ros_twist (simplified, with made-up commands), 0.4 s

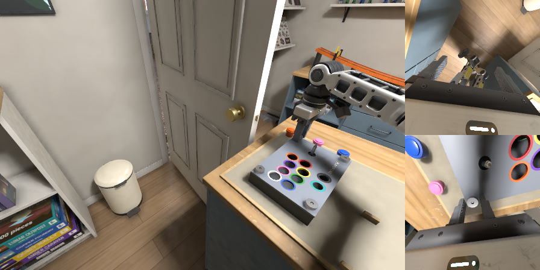R 451 -498 70, 0 0 -100, -29 96 0, 32. L 250 359 195, 0 0 -100, 71 -70 0, 110. Base. Camera 122 -29 417, 76 -27 -59, -34 -94 0

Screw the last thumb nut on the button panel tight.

right_twist: {linear: {x: -0.001, y: 0.001, z: 0.000}, angular: {x: 0.00, y: 0.00, z: 1.89}}
right_gripper: {position: 0.032}
left_twist: {linear: {x: 0.000, y: 0.000, z: 0.000}, angular: {x: 0.00, y: 0.00, z: 0.00}}
left_gripper: {position: 0.110}
cmd_vel: {linear: {x: 0.000, y: 0.000}, angular: {z: 0.000}}
